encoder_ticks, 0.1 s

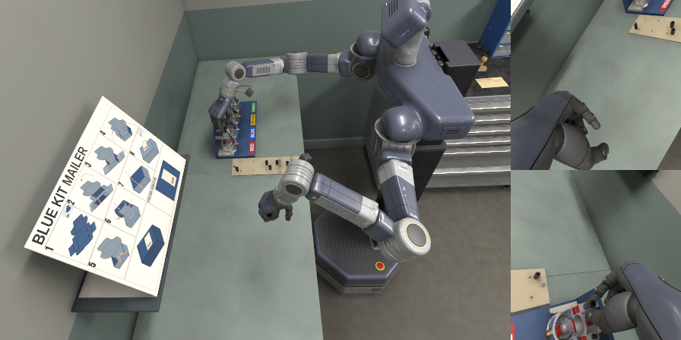R joints 29 77 -66 62 79 -68 -20, 646 -117 158, 1 1 -100, 68 73 2, 1, tips 14 36 125, 16 59 125, 7 44 74, -10 41 66, -22 40 59. L joints 78 87 -63 96 92 -96 -7, 419 372 241, -24 11 -96, -88 40 26, 12, tips 15 -27 124, 15 -65 125, 7 -43 74, -10 -40 66, -22 -39 60. Torso joints 591. Base. Camera 410 880 1074, 8 -64 -77, -100 -2 -9
2372,2921,1296,2754,2945,1276,1819,1,14,36,125,16,59,125,7,44,74,-10,41,66,-22,40,59,2939,3034,1333,3145,3099,960,1973,12,15,-27,124,15,-65,125,7,-43,74,-10,-40,66,-22,-39,60,591,0,0,2048

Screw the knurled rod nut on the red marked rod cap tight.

2372,2922,1296,2755,2945,1275,1820,7,16,30,125,15,64,125,7,43,74,-10,41,65,-21,40,59,2939,3034,1333,3145,3099,960,1973,12,15,-27,124,15,-66,125,6,-43,74,-10,-40,66,-21,-39,60,591,0,0,2048
